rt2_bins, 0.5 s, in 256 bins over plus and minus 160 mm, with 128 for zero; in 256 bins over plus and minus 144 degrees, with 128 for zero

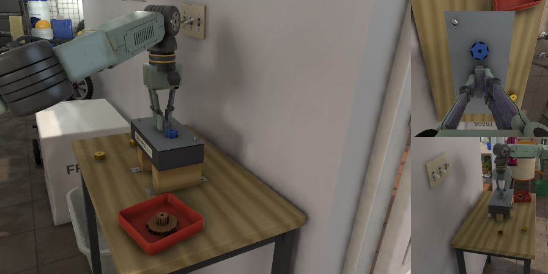R 739 -158 922, 0 0 -100, -97 26 0, 14. Camera 263 -825 1214, 63 67 -38, 74 -67 3

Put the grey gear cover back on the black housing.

0 128 128 126 128 128 128 182
